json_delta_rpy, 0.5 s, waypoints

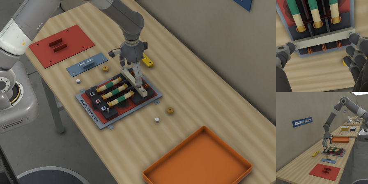R 599 89 975, -1 1 -100, 13 99 1, 119, tips 0 -75 176, 30 68 178, 0 67 178, -30 69 178. Base. Camera 136 -1093 2293, 25 61 -75, 91 -42 -4

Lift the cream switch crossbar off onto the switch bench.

{"arm": {"position": {"x": -1.0, "y": 2.7, "z": 0.0}, "rotation": {"roll": 0.6, "pitch": 1.3, "yaw": -21.7}, "grip": 0.55, "thumb": {"thumb_x": 0.0, "thumb_y": 15.4, "thumb_z": -0.7}, "index": {"index_x": 0.0, "index_y": -22.3, "index_z": -0.1}, "middle": {"middle_x": 0.0, "middle_y": -22.8, "middle_z": -0.1}, "ring": {"ring_x": 0.0, "ring_y": -22.3, "ring_z": -0.1}}}
